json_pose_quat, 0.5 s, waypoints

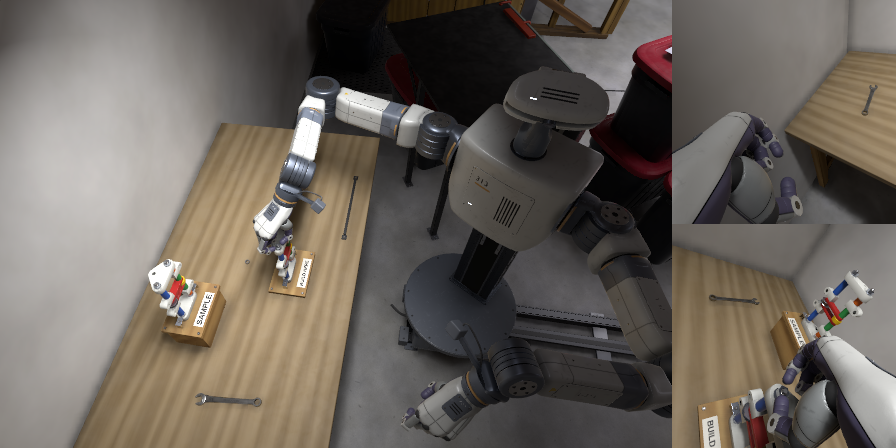R 546 -362 196, 7 7 -100, 99 -13 6, 6, tips 18 32 106, 19 62 108, 6 44 74, -10 41 67, -21 41 60. L 632 138 278, 2 -36 -93, -100 4 -4, 14, tips 17 -26 107, 17 -68 108, 6 -43 74, -10 -40 66, -22 -39 60. Base. Camera 840 169 1157, -39 -40 -83, -68 73 -4
{"right": {"position": [0.546, -0.362, 0.196], "rotation": [0.005, -0.750, -0.659, -0.048], "gripper": 0.006, "thumb": [0.018, 0.032, 0.106], "index": [0.019, 0.062, 0.108], "middle": [0.006, 0.044, 0.074], "ring": [-0.010, 0.041, 0.067], "little": [-0.021, 0.041, 0.060]}, "left": {"position": [0.632, 0.138, 0.278], "rotation": [0.120, 0.679, -0.711, 0.141], "gripper": 0.014, "thumb": [0.017, -0.026, 0.107], "index": [0.017, -0.068, 0.108], "middle": [0.006, -0.043, 0.074], "ring": [-0.010, -0.040, 0.066], "little": [-0.022, -0.039, 0.060]}, "base": [0.000, 0.000, 0.000]}

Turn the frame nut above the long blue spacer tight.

{"right": {"gripper": 0.000, "thumb": [0.010, 0.038, 0.106], "index": [0.027, 0.055, 0.107], "ring": [-0.010, 0.041, 0.066]}, "left": {"thumb": [0.017, -0.026, 0.106], "little": [-0.021, -0.039, 0.060]}}
